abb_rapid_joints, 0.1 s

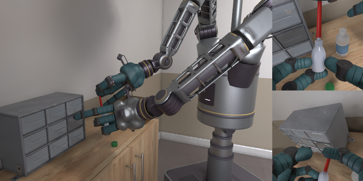R joints -56 75 -36 104 -136 39 -60, 868 126 230, 92 -5 -40, -23 -87 -44, 23, tips 0 -27 208, 37 162 209, 0 24 211, -37 164 207. L joints 47 70 33 84 36 30 -55, 848 175 100, 49 -76 -44, -87 -44 -21, 27, tips 0 30 207, 37 -130 229, 0 -25 209, -37 15 217. Torso joints 193. Camera 1031 1057 442, -35 -91 -21, -94 35 0
T_ROB_R: MoveAbsJ [-56.2,74.9,-36.1,103.8,-136.1,39.4,-60.1], vmax, fine, tool0;
T_ROB_R: g_MoveTo 22.5;
T_ROB_R: Set_thumb [0.0,-26.7,207.7];
T_ROB_R: Set_index [36.8,161.5,209.1];
T_ROB_R: Set_middle [0.0,24.1,210.7];
T_ROB_R: Set_ring [-36.8,163.9,206.9];
T_ROB_L: MoveAbsJ [47.4,69.8,32.8,83.9,36.4,30.1,-55.4], vmax, fine, tool0;
T_ROB_L: g_MoveTo 27.0;
T_ROB_L: Set_thumb [0.0,30.4,207.2];
T_ROB_L: Set_index [36.8,-130.3,229.4];
T_ROB_L: Set_middle [0.0,-24.9,209.3];
T_ROB_L: Set_ring [-36.8,14.6,217.2];
Set_torso [192.9];

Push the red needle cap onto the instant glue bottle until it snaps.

T_ROB_R: MoveAbsJ [-56.3,75.1,-36.0,103.8,-135.9,39.6,-59.9], vmax, fine, tool0;
T_ROB_R: g_MoveTo 22.3;
T_ROB_R: Set_thumb [0.0,-26.8,207.5];
T_ROB_R: Set_index [36.9,164.9,206.0];
T_ROB_R: Set_middle [0.0,23.6,210.5];
T_ROB_R: Set_ring [-36.9,163.8,207.0];
T_ROB_L: MoveAbsJ [47.3,69.7,32.8,84.0,36.4,30.1,-55.3], vmax, fine, tool0;
T_ROB_L: g_MoveTo 23.2;
T_ROB_L: Set_thumb [0.0,29.5,206.4];
T_ROB_L: Set_index [36.9,-129.9,229.5];
T_ROB_L: Set_middle [0.0,-22.9,208.4];
T_ROB_L: Set_ring [-36.9,14.9,217.0];
